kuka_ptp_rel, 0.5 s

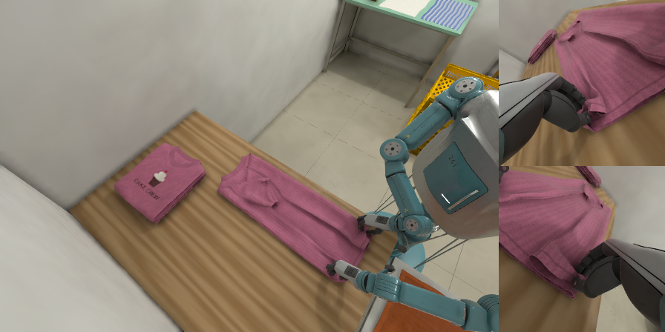R joints 57 -14 -96 74 26 -110 132, 377 73 816, 0 0 -100, 72 -69 0, 10, tips 16 38 121, 21 61 123, 4 65 124. L joints 46 41 -54 79 68 -47 -21, 541 229 817, 0 0 -100, -72 69 0, 11, tips 16 -38 121, 20 -61 123, 4 -66 124. Torso joints 340. Base. Camera 902 398 1864, -6 -55 -83, -99 11 0

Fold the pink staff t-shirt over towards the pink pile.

R: PTP_REL {A1 0.01, A2 0.23, A3 0.00, A4 -0.41, A5 -0.09, A6 0.58, A7 -0.29}
R: GRIP(0.0)
R: SET_thumb({thumb_x -0.1, thumb_y 3.4, thumb_z -0.4})
R: SET_index({index_x 0.1, index_y -3.6, index_z -0.7})
R: SET_middle({middle_x 0.0, middle_y -4.0, middle_z 0.0})
L: PTP_REL {A1 0.21, A2 -0.77, A3 -0.12, A4 -1.00, A5 -0.08, A6 0.12, A7 -0.33}
L: GRIP(0.0)
L: SET_thumb({thumb_x -0.2, thumb_y -4.0, thumb_z -0.7})
L: SET_index({index_x 0.0, index_y 4.6, index_z -0.6})
L: SET_middle({middle_x 0.1, middle_y 4.7, middle_z -0.2})
